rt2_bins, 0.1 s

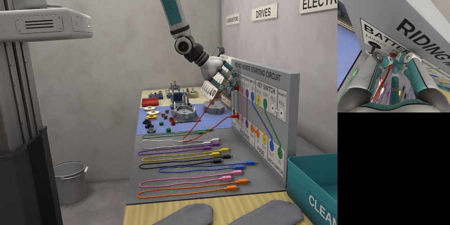R 688 193 211, 72 -5 -69, -29 -93 -23, 3, tips 0 -7 141, 8 -2 141, 5 7 142, -3 12 144, -11 -8 144. Base. Camera 375 -941 416, 5 97 -25, 100 -6 -6

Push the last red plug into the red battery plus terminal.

0 129 128 128 128 128 128 215 128 128 128 128 128 128 128 128 128 128 128 128 128 128 128 128 128 128
